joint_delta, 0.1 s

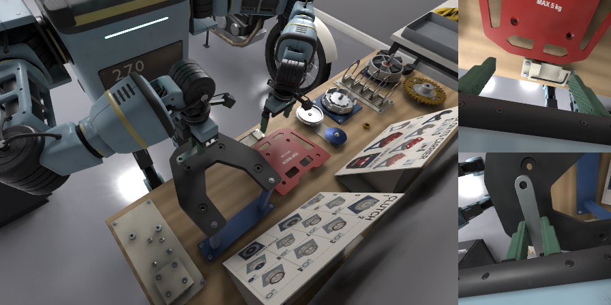R joints 98 18 -79 104 90 -100 -6, 394 -27 257, -1 0 -100, 100 3 -1, 19. L joints 99 63 -102 117 82 -78 56, 389 306 130, 0 0 -100, 1 -100 0, 110. Torso joints 504. Base. Camera 717 -216 771, -42 39 -82, 63 77 5

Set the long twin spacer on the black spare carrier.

R500487500489495503502481 L500499500501500500502500 B500500500
